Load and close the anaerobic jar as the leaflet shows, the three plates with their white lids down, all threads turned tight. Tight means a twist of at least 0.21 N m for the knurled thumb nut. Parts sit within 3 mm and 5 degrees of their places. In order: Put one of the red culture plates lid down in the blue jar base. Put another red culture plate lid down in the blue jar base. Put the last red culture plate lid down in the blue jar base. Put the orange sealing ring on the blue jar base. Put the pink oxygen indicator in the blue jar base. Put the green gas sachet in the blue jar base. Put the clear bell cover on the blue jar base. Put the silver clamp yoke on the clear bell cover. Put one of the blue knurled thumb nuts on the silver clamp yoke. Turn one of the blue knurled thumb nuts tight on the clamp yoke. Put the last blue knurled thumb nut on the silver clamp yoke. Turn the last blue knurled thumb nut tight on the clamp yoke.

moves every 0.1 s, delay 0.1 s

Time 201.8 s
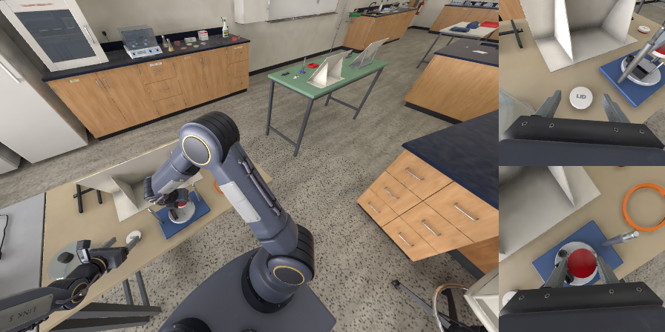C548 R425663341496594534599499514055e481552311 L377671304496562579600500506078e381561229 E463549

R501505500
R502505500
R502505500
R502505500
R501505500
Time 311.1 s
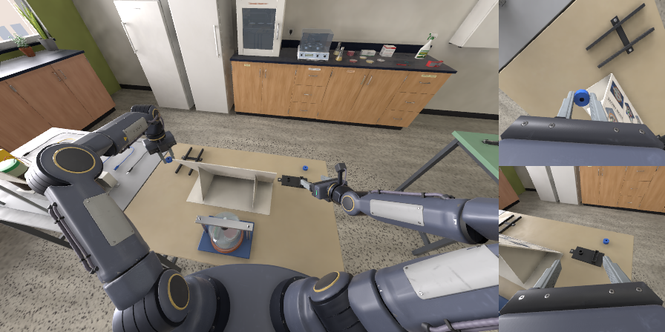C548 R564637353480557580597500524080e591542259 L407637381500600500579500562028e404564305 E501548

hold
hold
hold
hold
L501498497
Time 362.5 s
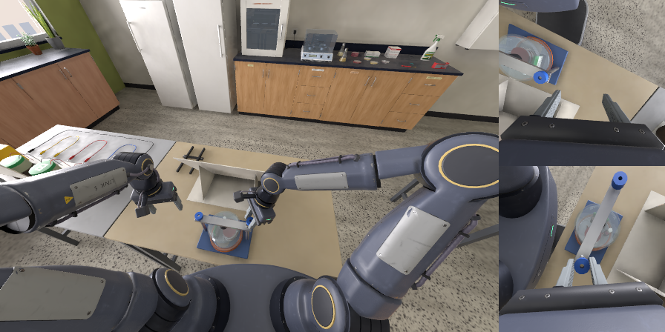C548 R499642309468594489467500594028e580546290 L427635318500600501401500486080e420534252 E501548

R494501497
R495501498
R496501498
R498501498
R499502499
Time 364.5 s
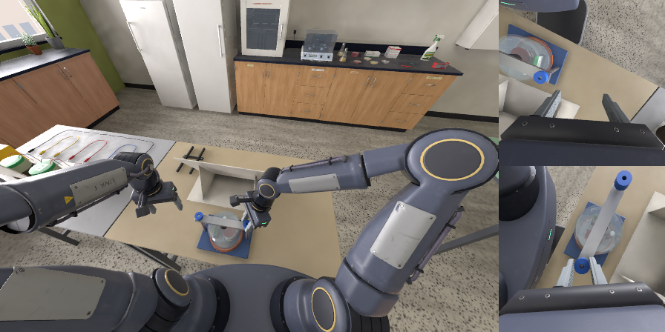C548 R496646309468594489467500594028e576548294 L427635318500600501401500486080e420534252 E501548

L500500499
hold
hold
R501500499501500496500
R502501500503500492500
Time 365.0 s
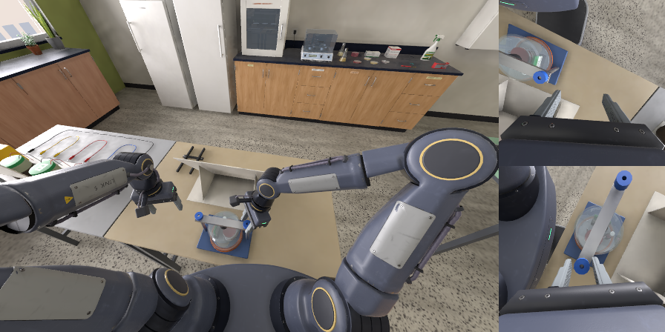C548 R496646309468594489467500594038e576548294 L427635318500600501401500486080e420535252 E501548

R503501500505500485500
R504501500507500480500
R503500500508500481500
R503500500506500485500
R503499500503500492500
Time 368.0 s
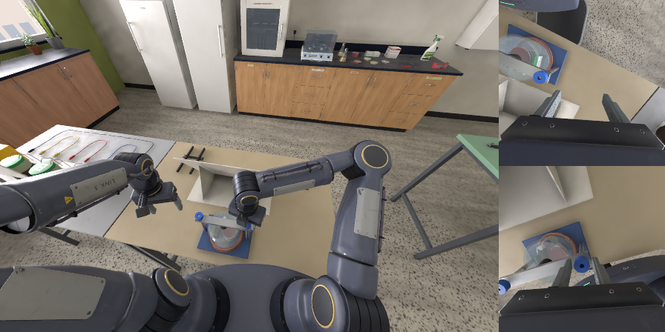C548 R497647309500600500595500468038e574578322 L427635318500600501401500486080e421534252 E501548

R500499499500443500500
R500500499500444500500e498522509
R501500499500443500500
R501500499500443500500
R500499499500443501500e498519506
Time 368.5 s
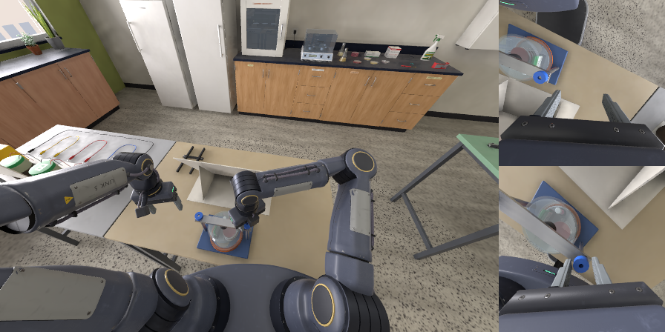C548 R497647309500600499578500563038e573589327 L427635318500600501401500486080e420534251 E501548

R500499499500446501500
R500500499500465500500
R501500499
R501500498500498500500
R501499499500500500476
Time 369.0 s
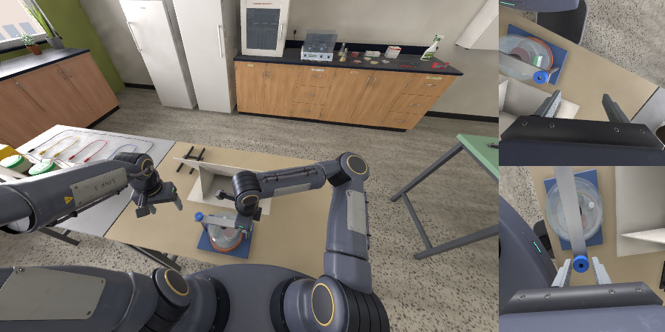C548 R497647309500600500527500596038e572595328 L427635318500600501401500486080e421534252 E501548

hold
hold
hold
hold
R500500499
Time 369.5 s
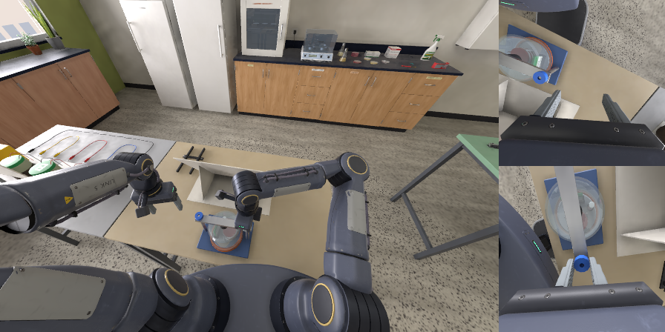C548 R497647309500600499527500596029e572595328 L427635318500600501401500486080e420534252 E501548

hold
hold
R500500499500510500500
R500501499501529500500
R500501499501543500500
R500501499500548500500
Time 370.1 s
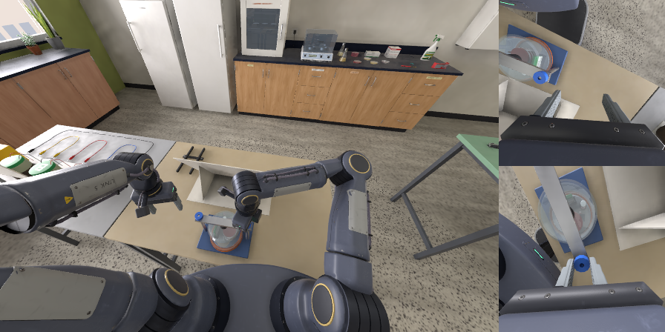C548 R497647309500600500551500586029e573592328 L427635318500600501401500486080e420535252 E501548

R500501499501549500500
R501502499501549500500
R501502499500550500500
R501501499500549499500
R501501499500549499500
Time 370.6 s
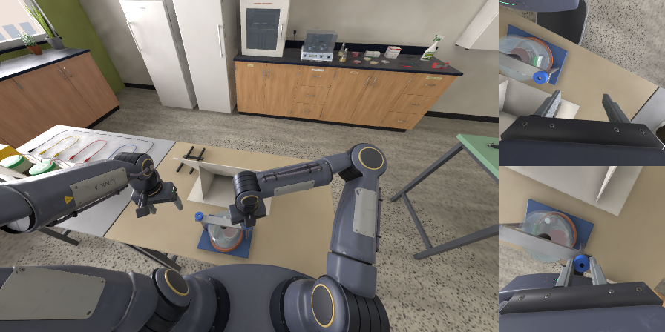C548 R497647309499600500599501517029e574582324 L427635318500600501401500486080e420535252 E501548

R501502499500549499500
R501502499500550499500
R501502499500549499500
R501502499500549499500
R502502499500549499500
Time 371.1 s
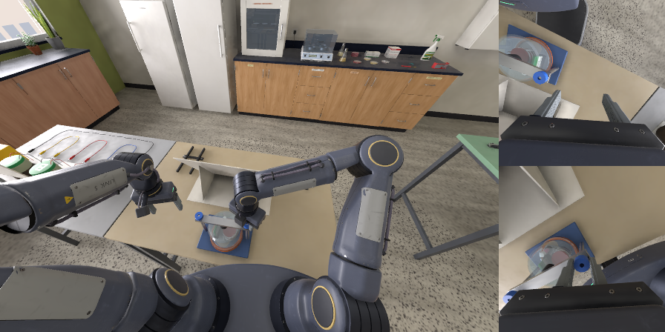C548 R497647309499600500576500436029e573570318 L427635318500600501401500486080e420535252 E501548

R502502499500549499500
R502501499500550499500
R502502499500549499500
R502502499500548499500
R502502498499549499500
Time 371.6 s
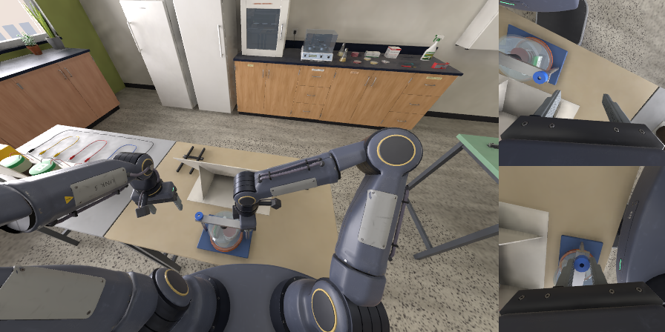C548 R497647309499600500500500400029e570560311 L427635318500600500401500486080e420535252 E501548

R502502498499549499500
R502502498499549499500
R502502498499548499500
R502502498500549500500
R502502498500548500500
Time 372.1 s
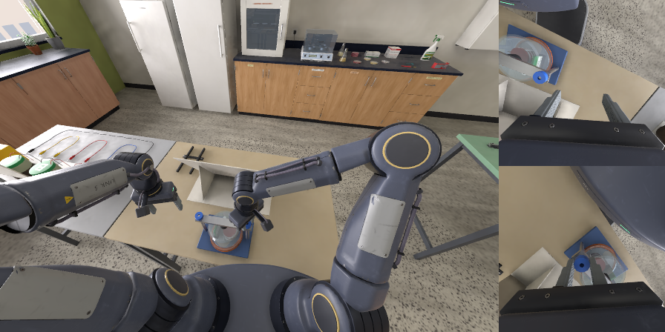C548 R497647309500600500424500435029e566551303 L427635318500600500401500486080e420535252 E501548

R502502498499549500500
R502502498499550500500
R501502498500549499500
R501502498500549499500
R501502498500550500500
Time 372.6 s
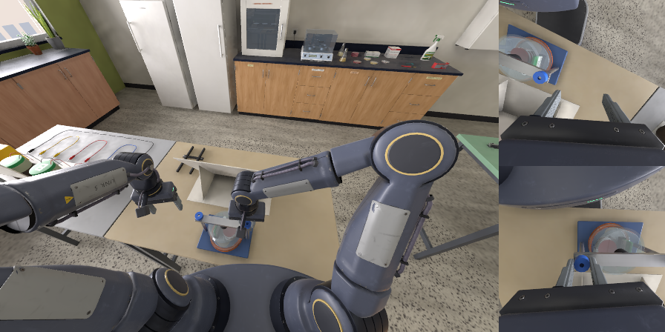C548 R497647310500600500401500517029e561545296 L427635318500600501401500486080e420535252 E501548

R501502498500549500500
R501501498500549500500
R501502498500548500500
R501502498500548500500
R501502498500547500500
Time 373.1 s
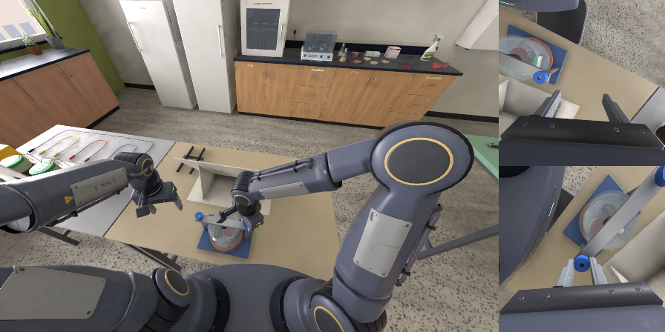C548 R497647309500600500449500586029e556540290 L427635318500600501401500486080e420535252 E501548

R501502498500532500500
R500502498500513500500
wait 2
R500499499500500500510
R500499499500500500509
hold
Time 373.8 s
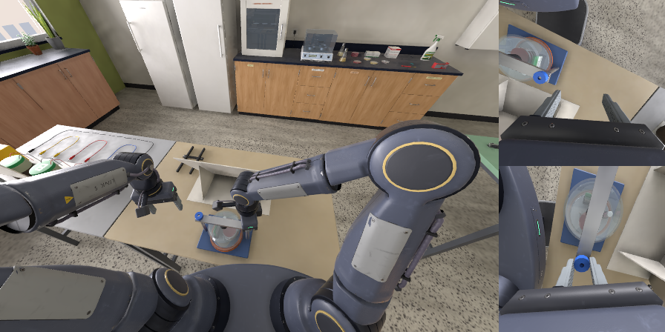C548 R497647309500600500484500599029e553538287 L427635318500600501401500486080e420535252 E501548

hold
hold
hold
R501500499500497500500
R501501498500480500500
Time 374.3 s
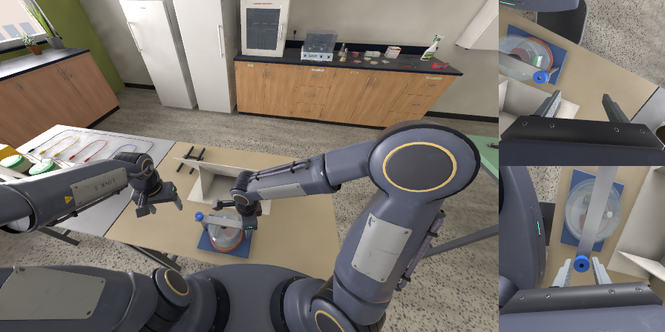C548 R497647309500600500484500599038e553538287 L427635318500600501401500486080e420535252 E501548

R501501498500460500500
R501501498500448500500
R501500498500445500500
R501499498500444500500e511509514
R501499499500444500500
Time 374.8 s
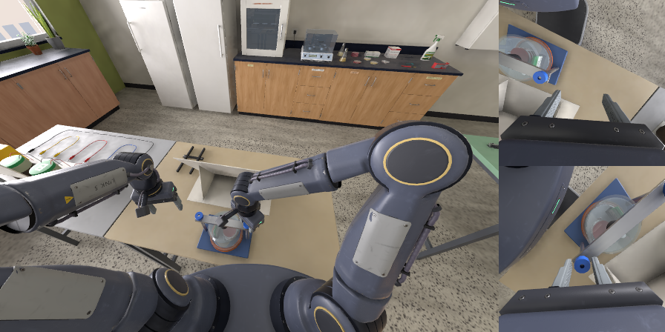C548 R497647309500600500427500568038e556540290 L427635318500600501401500486080e420535252 E501548

R500499499499445500500
R500499499500446500500
R500499499500446501500e511511513
R501500499500444500500
R501500499500444500500
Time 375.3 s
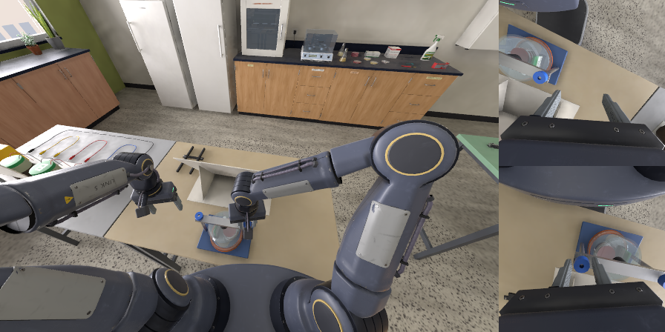C548 R497647309500600500403500477038e561545297 L427635318500600501401500486080e421535252 E501548

R501500499500445500500
R501500499500446500500e510515515
R501500499500446500500
R501499499500444500500
R500499499500444500500
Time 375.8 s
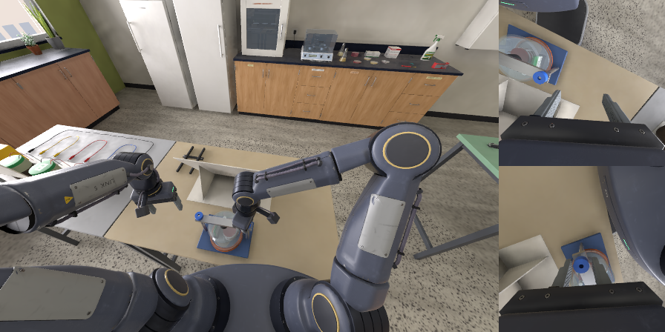C548 R497647309500600500466500406038e566552304 L427635318500600501401500486080e421534252 E501548

R500500499500445500500e508518516
R500500499500445500500
R501500499500445500500
R501500499500446500500e507519515
R501500498500445500500
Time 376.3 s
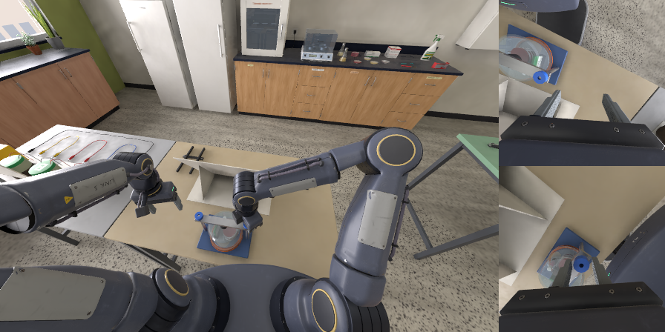C548 R497647309500600500559500420038e570560311 L427635318500600501401500486080e421534251 E501548

R500500499500445500500
R500499499500445500500e504521513
R500499499500445500500
R501500499500445501500
R501500499500447500500e503520511
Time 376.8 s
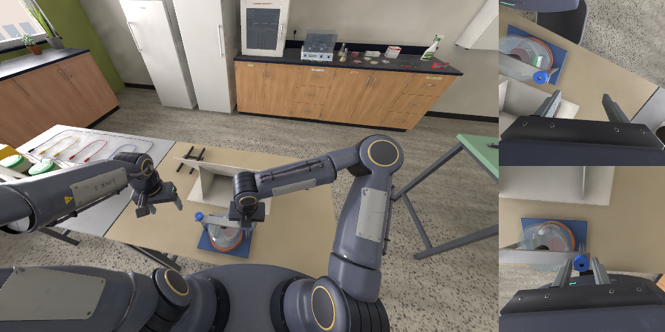C548 R497647309500600500600500505038e573571318 L427635318500600501401500486080e421534251 E501548

R501500499500465500500
R500499499500484500500
hold
R500500499500500500476
R500500499
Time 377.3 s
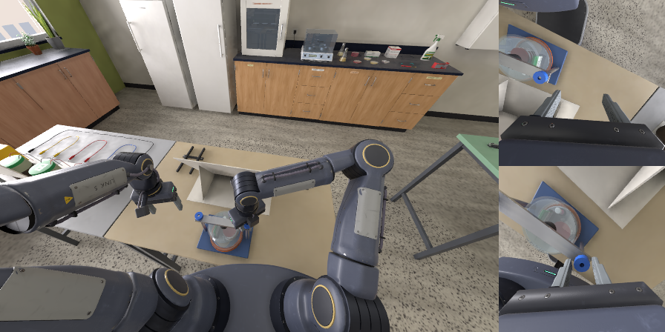C548 R497647309500600500584500554038e573576321 L427635318500600501401500486080e421534251 E501548

hold
hold
hold
hold
hold
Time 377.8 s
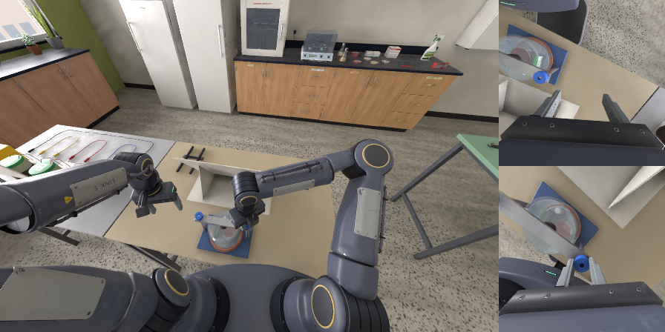C548 R497647309500600500584500554027e573576321 L427635318500600501401500486080e420534251 E501548

hold
R501500499500509500500
R501501499500527500500
R501502499500542500500
R501502499500548500500
R501502499500549500500
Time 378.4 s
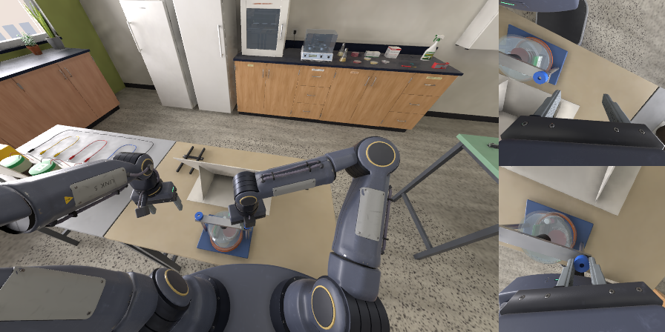C548 R497647309500600500599500515027e573572319 L427635318500600501401500486080e421534252 E501548

R501502499500549500500
R501502499500549499500
R501502499500549499500
R501502499500550500500
R502502498500550499500
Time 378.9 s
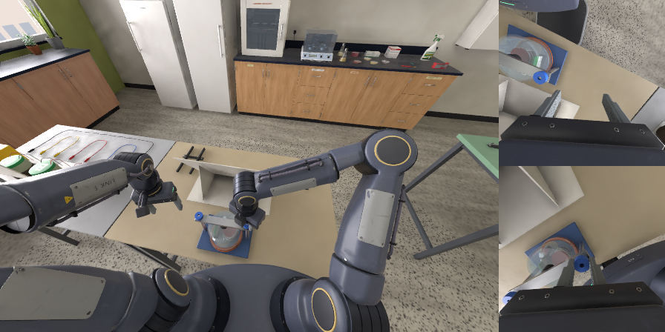C548 R497647309499600500576500435027e571562313 L427635318500600501401500486080e420535252 E501548

R502502498500549499500
R502501498500549499500
R502502498500549499500
R502502498500549499500
R502502498500549499500
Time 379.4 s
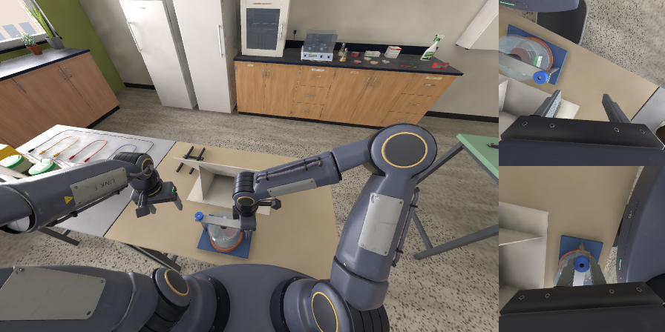C548 R497647309499600500500500400027e567553305 L427635318500600501401500486080e420535252 E501548

R502502498499549499500
R502502498499549499500
R502502497499549499500
R502502497499549499500
R502502497499549499500
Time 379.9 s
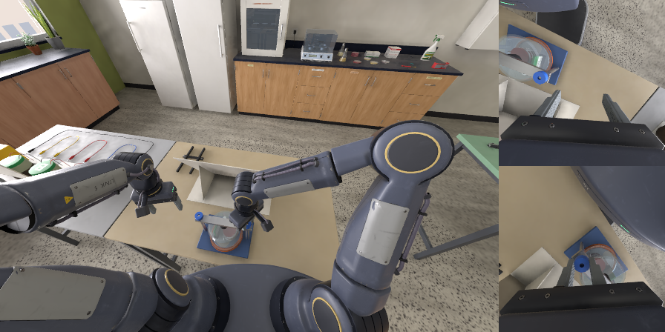C548 R497647309499600501424500435027e562546298 L427635318500600501401500486080e421534252 E501548

R502502497499550500500
R501502497499549500500
R501502497499549500500
R501502497499549500500
R501502497499549500500
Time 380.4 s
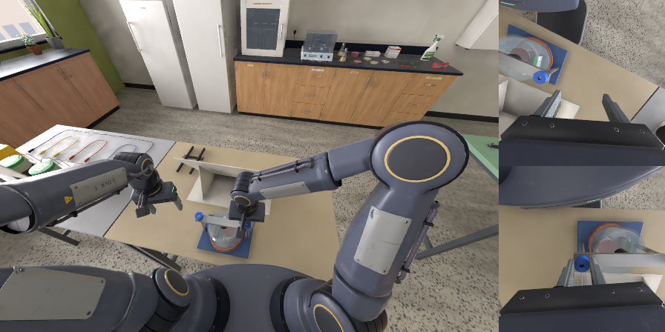C548 R497647309500600501401500517027e557541292 L427635318500600501401500486080e420534252 E501548

R501502497499549500500
R501502497499549500500
R501502497500549500500
R501502497500550500500
R501502497500549500500
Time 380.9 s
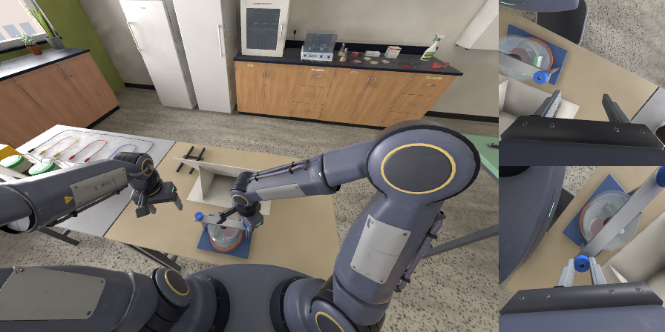C548 R497647309500600500448500586027e552538286 L427635318500600501401500486080e420534252 E501548

R501502497500549500500
R500502498500542500500
R500502498500526500500
R500502498500509500500
hold
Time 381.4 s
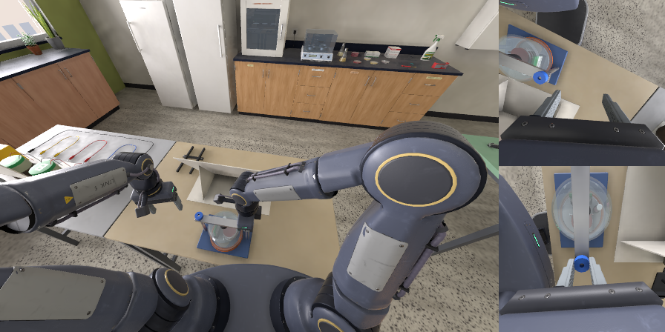C548 R497647309500600500512500599027e548536281 L427635318500600501401500486080e420535252 E501548

hold
R500499499500500500511
hold
hold
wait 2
R501500499
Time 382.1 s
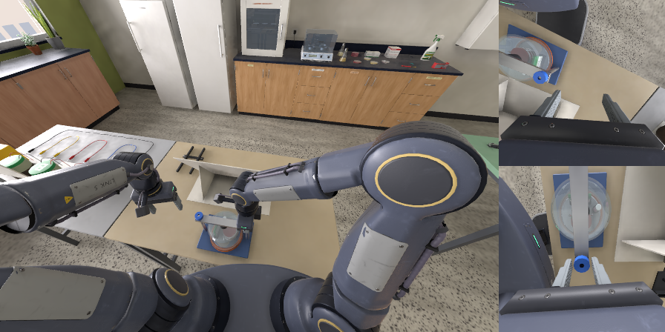C548 R497647309500600500513500599038e548536281 L427635318500600501401500486080e420535252 E501548

R501500498500493500500
R501501498500474500500
R501502498500456500500
R501501498500446500500
R501500498499445500500
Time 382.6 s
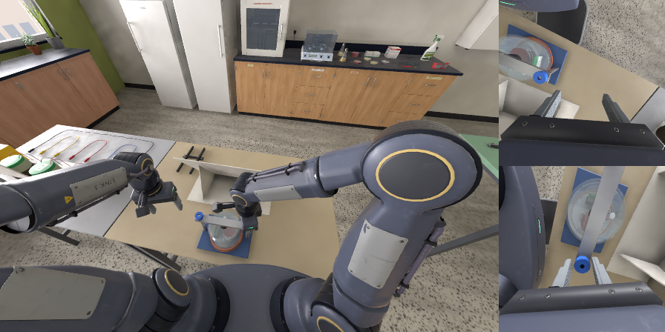C548 R497648309500600500471500596038e549536283 L427635318500600501401500486080e421534252 E501548

R501499499499444500500
R501499499500446501500e512507513
R501499499500445501500
R501499499500444500500
R500499499500444500500
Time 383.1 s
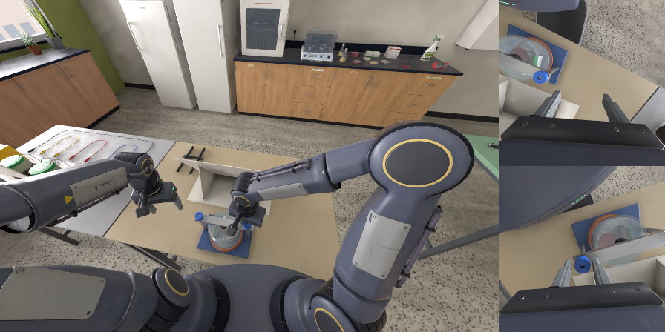C548 R497647309500600500404500528038e555539289 L427635318500600501401500486080e420535252 E501548

R500499498500446500500
R501500498500445500500e511510514
R501500499500444500500
R501500500500446500500
R501500499500446500500
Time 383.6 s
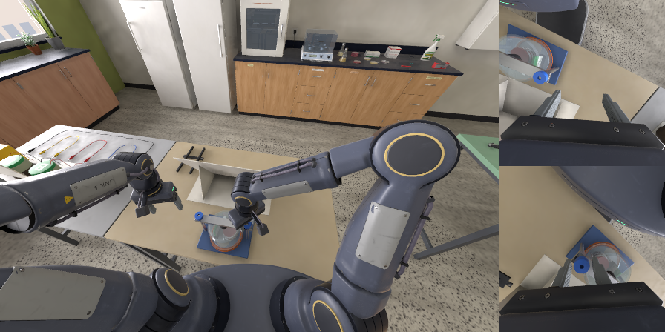C548 R497647309500600500424500435038e560544295 L427635318500600501401500486080e420534252 E501548

R501500499500446500500
R501499499499446500500
R500499499499446500500e511515516
R500500499500445501500
R500500499500445501500
